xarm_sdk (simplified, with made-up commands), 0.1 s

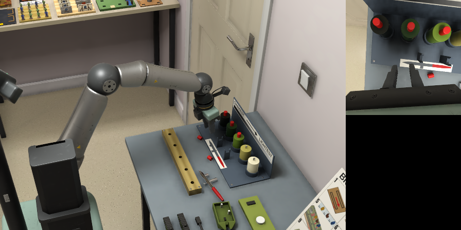R 155 -573 77, 4 -21 -98, -98 -20 1, 26. Base. Camera -1084 -27 1241, 74 -24 -63, -30 -95 1
arm.set_servo_cartesian([155.2, -572.5, 76.8, 179.7, -12.0, -78.4])
arm.set_gripper_position(201)
base.move(0.0, 0.0, 0.0)

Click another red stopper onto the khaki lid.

arm.set_servo_cartesian([175.2, -547.5, 55.7, 179.8, -2.4, -74.9])
base.move(-0.2, 0.0, 0.0)
